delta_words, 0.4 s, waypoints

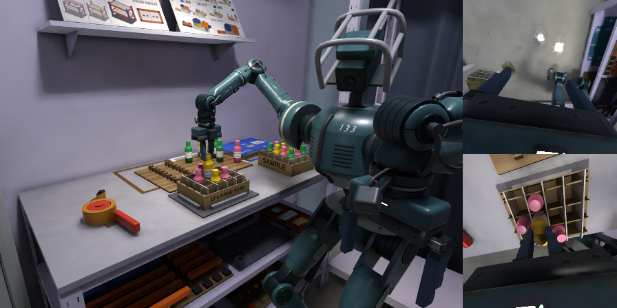R -92 336 1054, 1 100 0, 74 -1 67, 24. L 216 273 340, 0 100 0, -46 0 89, 110. Base. Camera 512, 0 29 96, 100 0 0

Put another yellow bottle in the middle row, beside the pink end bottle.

R left 1 down 28 near 1 tipaway 0 close 4 B500500500
